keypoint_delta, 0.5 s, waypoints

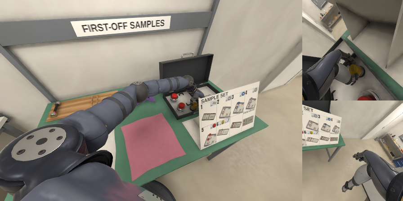R 578 235 -41, 0 100 0, 52 0 85, 96, tips 15 -12 123, 21 106 124, 4 106 125, -13 107 122, -28 104 102. L 316 548 495, 1 100 0, -99 1 -12, 31, tips 15 -22 124, 24 -67 125, 6 -68 125, -10 -43 56, -22 -42 50. Base. Head 32 46. Camera 1460, 0 72 70, 100 0 0

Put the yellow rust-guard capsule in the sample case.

R500500500 L500511500514499502485500498t502483496i499507499m500509497r500500500l500500500 B500500500
